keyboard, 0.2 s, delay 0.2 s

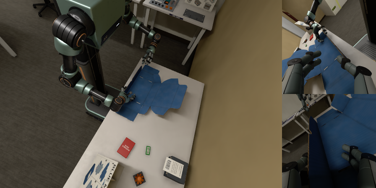R 37 914 535, 37 54 76, 69 38 -61, 66, tips 0 -42 146, 12 41 146, -12 40 145. L 152 834 788, -38 46 -80, -42 68 59, 40, tips 0 29 146, 12 -28 146, -12 -28 146. Base. Camera 1753, 12 86 49, 99 -14 0

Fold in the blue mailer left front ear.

R> z15 L> d5 f23 s9 x1
